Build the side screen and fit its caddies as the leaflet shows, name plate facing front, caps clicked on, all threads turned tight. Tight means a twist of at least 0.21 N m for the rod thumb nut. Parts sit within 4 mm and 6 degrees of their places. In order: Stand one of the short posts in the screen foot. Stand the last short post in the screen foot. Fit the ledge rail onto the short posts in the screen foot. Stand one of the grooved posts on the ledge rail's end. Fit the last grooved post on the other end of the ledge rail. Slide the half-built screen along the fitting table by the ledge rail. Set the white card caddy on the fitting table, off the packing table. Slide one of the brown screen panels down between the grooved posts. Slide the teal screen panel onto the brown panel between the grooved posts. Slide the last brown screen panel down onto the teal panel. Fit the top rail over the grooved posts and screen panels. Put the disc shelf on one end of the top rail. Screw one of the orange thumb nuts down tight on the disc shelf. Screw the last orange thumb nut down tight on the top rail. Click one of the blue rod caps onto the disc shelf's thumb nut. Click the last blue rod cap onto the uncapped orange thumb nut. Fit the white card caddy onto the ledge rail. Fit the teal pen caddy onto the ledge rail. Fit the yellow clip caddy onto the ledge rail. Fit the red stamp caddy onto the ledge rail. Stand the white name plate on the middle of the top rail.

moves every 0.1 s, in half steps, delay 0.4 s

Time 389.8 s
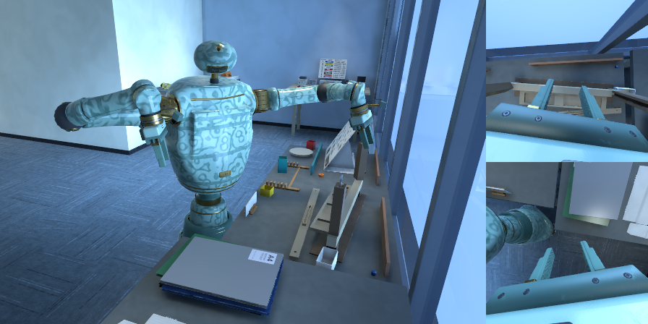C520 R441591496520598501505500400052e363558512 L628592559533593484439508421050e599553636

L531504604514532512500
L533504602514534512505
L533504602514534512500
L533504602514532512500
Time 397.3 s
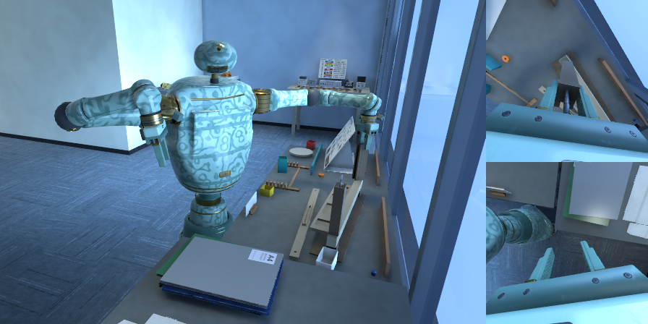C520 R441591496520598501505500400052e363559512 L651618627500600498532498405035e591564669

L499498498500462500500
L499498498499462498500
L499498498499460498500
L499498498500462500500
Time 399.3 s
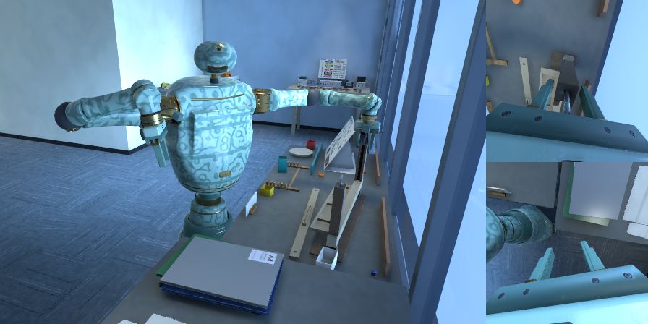C520 R441591496520598501505500400052e363559512 L651617627500600498589499454051e591564669

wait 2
L498490501
L500478503
L500458500
L500442500
L499428498
L499422498502502499500
L495428496502510499500
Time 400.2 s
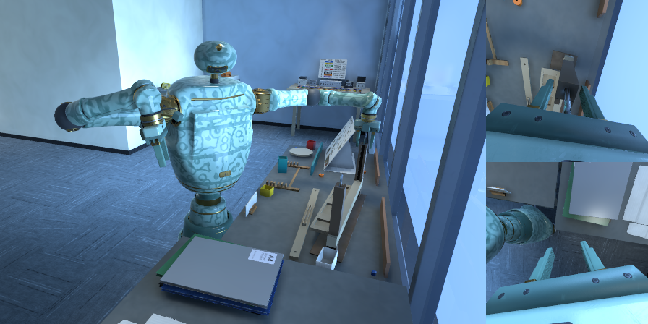C520 R441591496520598501505500400052e363559512 L651615627500600498589499454051e591564669

L488442494502516499500
L481464491503524498500
L476480491505530496500
L472492488505534496500
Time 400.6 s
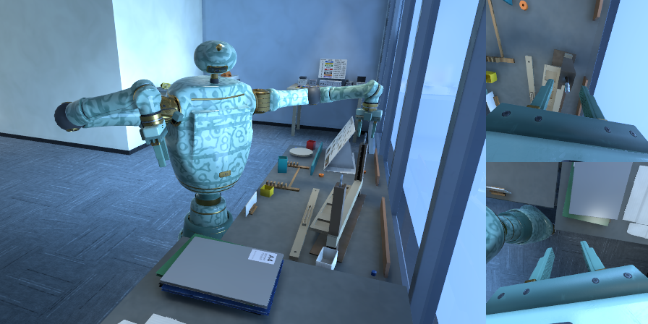C520 R441591496520598501505500400052e363559512 L650601627501600498589499454051e592562667

L471496487505538496500
L469498488503538498500
L469498488503538498500
L469500485505538496500
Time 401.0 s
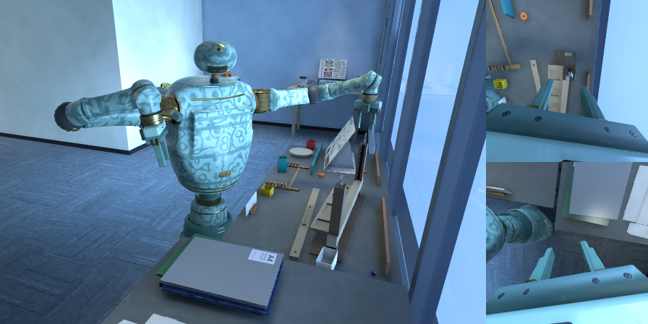C520 R441591496520598501505500400052e363559512 L646592625503600500578498437051e591561668

L469500485504538495500
L469500488502538496500
L469498488502540496500
L471498487502538496500
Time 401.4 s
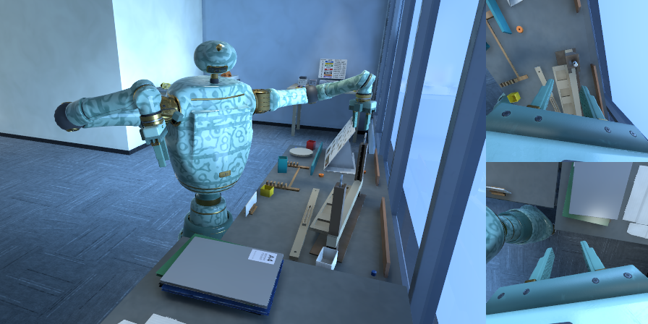C520 R441591496520598501505500400052e363559512 L640592622507600502557498418051e589562671

L471498484502538496500
L470498482501538494500
L469498485501538494500
L469498485499538496500
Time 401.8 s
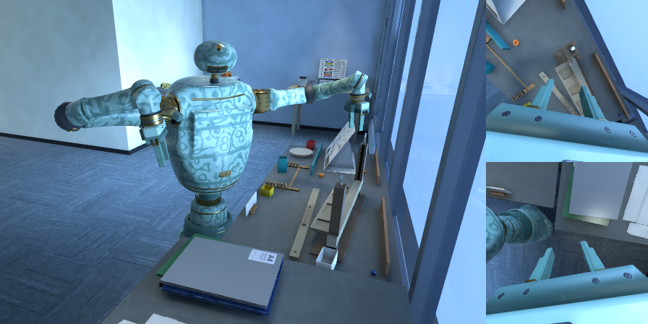C520 R441591496520598501505500400052e363559512 L633592620512599502531498405051e587562675

L469498485499538496500
L469498485499538496500
L472498486499536496500
L481500491499522496500
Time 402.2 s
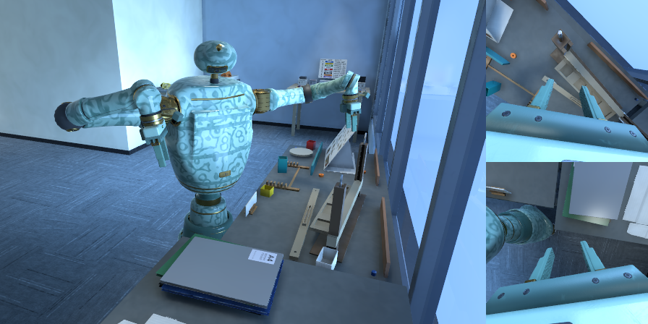C520 R441591496520598501505500400052e363559512 L628592617517599500507498400051e586562677

L493500498499508498500
hold
hold
L487498492500516497500
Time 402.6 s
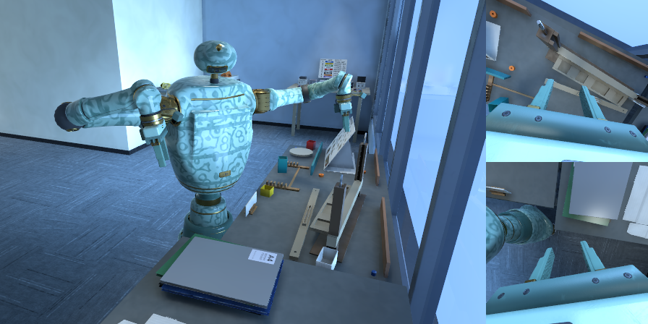C520 R441591496520598501505500400052e363559512 L621592613520598494477499403051e584562680

L473498487499532496500e498508507
L467498485498538494500e494510509
L468498484496538495500
L468500484496538495500
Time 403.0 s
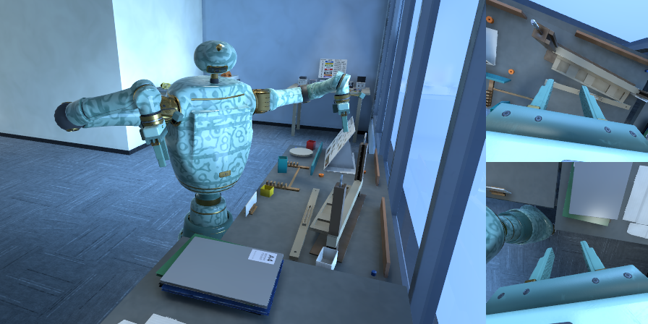C520 R441591496520598501505500400052e363559512 L620592613520598493475498403051e584562680

L468500484496538498500
L467498482496538498500
L467498482495540496500
L467498485495540496500
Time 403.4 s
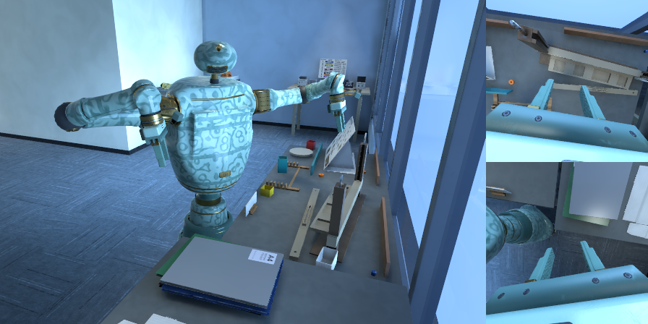C520 R441591496520598501505500400052e363559512 L615591610522597487452499412051e582564681

L467498485495538496500
L465498483495538496500
L465498483495538496500e499512506
L465498483493538498500
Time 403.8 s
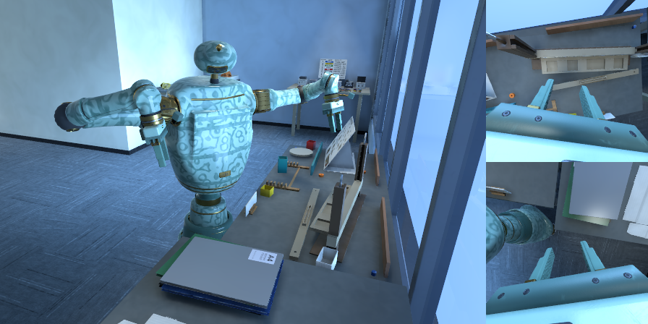C520 R441591496520598501505500400052e363559512 L607591605520595477426499432051e580565684

L465498483493538498500
L465500483494538499500
L465498483493538500500
L464498484494538502500
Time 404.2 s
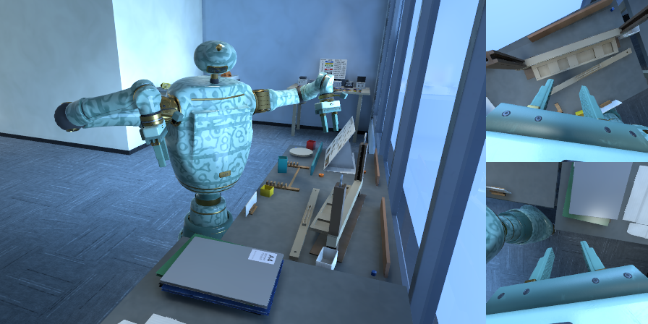C520 R441591496520598501505500400052e363559512 L600591602515594468411499455051e579566685

L465498486493540500500
L464498484493540500500
L464498484493538500500
L463498487494538502500
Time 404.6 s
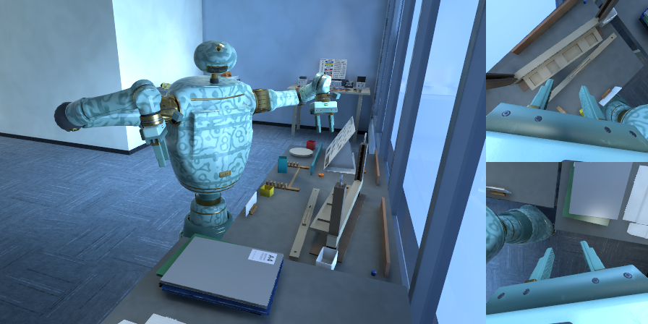C520 R441591496520598501505500400052e363559512 L592591598506592461402499482051e579567686

L463498487494536502500
L469498488493532500500
L475498489496528501500e505504494
L481500494497520500500e505504494
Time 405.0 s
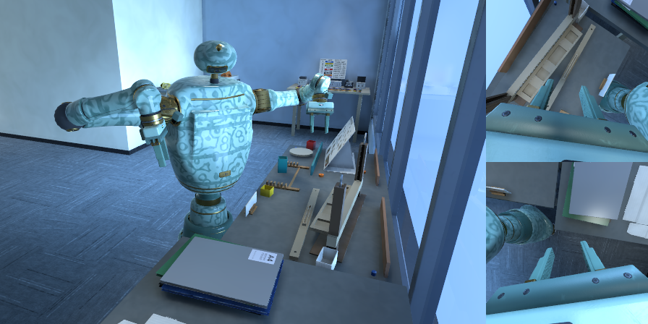C520 R441591496520598501505500400052e363559512 L586591595496590457400499507051e579567686

L488500497498512501500e502502496
L494498499498506501500e499502498
hold
L500500500
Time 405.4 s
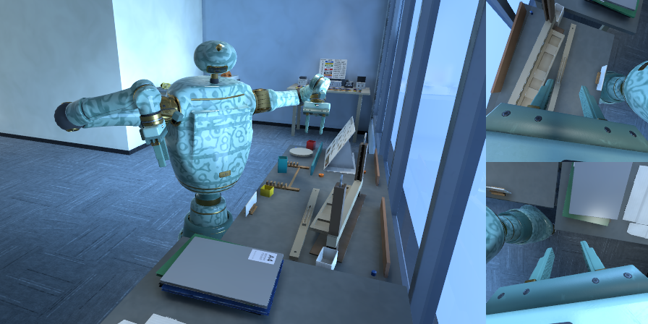C520 R441591496520598501505500400052e363559512 L578590592484588455406500533051e580567684

hold
hold
hold
B500501503
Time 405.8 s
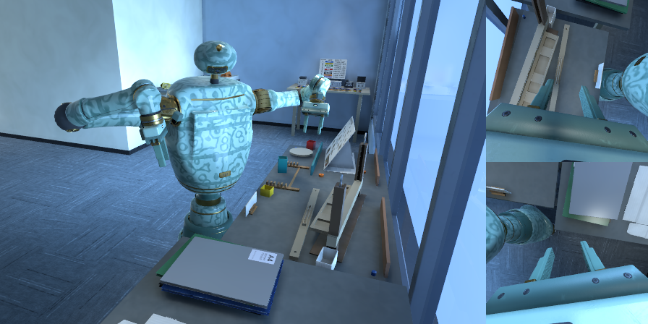C520 R441591496520598501505500400052e363559512 L577590592482588455407500537051e580568684

B499506510
B497512521
B495518533
B494524543
B493530553
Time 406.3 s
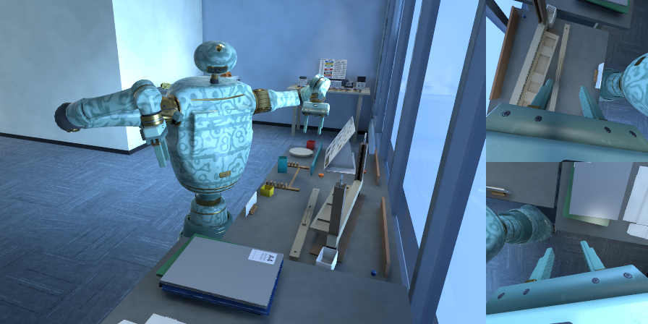C520 R442591496520598501506500400052e364559512 L578590593483588455407500536051e580568684

B491534561
B489538569
B488541574
B488543578
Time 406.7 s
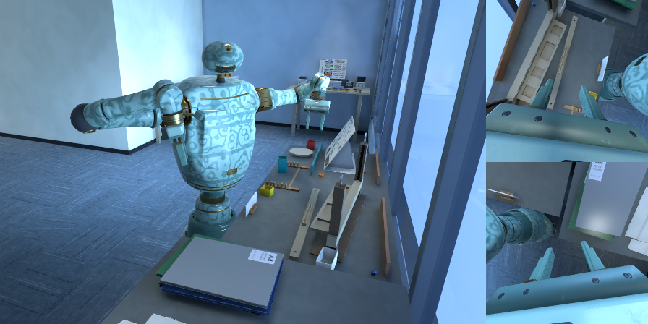C520 R460591501520598503516500401052e378559509 L585590612488588454403500526051e578568700

B487544580
B487545581
B488544579
B488542576
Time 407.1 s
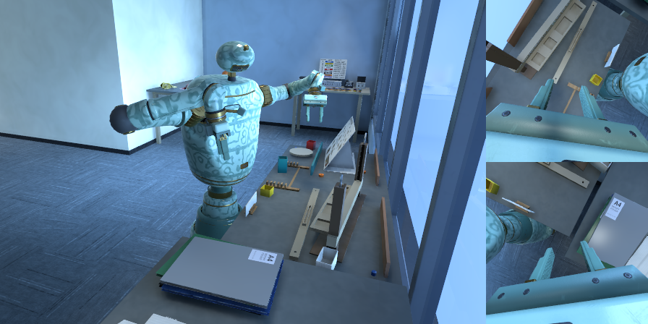C520 R497591520518598507539500408052e418559508 L592590656499588452400500503051e564568744

B489539571
B490536565
B492532557
B493527548
